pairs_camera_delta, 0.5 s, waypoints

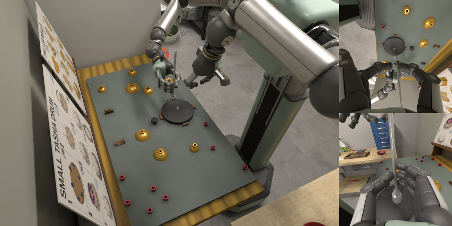R 12 -113 957, 37 77 -52, -93 29 -23, 4, tips 0 -12 145, 23 10 146, 0 10 147, -23 9 146. L 100 -99 792, -14 48 87, -87 36 -34, 11, tips 0 16 129, 23 -100 131, 0 -13 131, -23 -100 131. Base. Camera 1680, 0 -67 -74

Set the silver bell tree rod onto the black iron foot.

R: position x=+20 y=-4 z=-4 rotation rx=-7.7 ry=-0.1 rz=-2.9 grip=-4 thumb thumb_x=+0 thumb_y=+6 thumb_z=-3 index index_x=+0 index_y=-3 index_z=-1 middle middle_x=+0 middle_y=-3 middle_z=-1 ring ring_x=+0 ring_y=-3 ring_z=-1 | L: position x=+0 y=+0 z=-1 rotation rx=+0.0 ry=+0.0 rz=+0.1 grip=+1 thumb thumb_x=+0 thumb_y=+1 thumb_z=+0 index index_x=+0 index_y=-3 index_z=-3 middle middle_x=+0 middle_y=+0 middle_z=+0 ring ring_x=+0 ring_y=-3 ring_z=-3 | base forward=+0 left=-1 turn_left=+0.0
